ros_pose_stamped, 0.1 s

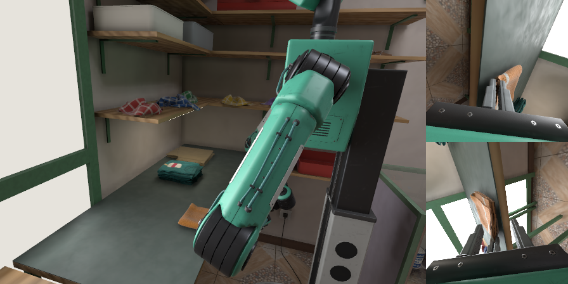R 271 17 839, 87 18 -46, -46 -2 -89, 53. L 341 125 826, 81 -13 -57, 58 2 82, 6. Base. Camera 125 858 1387, 28 -92 -28, -95 -31 5
right_pose: {position: {x: 0.2709, y: 0.0172, z: 0.8388}, orientation: {x: -0.641, y: 0.565, z: -0.314, w: 0.414}}
right_gripper: {position: 0.0528}
left_pose: {position: {x: 0.3415, y: 0.1252, z: 0.8265}, orientation: {x: 0.642, y: 0.611, z: 0.280, w: 0.369}}
left_gripper: {position: 0.0061}
base: {forward: 0.0000, left: 0.0000, turn_left: 0.000}

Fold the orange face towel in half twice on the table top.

right_pose: {position: {x: 0.2709, y: 0.0173, z: 0.8388}, orientation: {x: -0.641, y: 0.566, z: -0.314, w: 0.414}}
left_pose: {position: {x: 0.3395, y: 0.1267, z: 0.8266}, orientation: {x: 0.640, y: 0.610, z: 0.281, w: 0.372}}
left_gripper: {position: 0.0053}
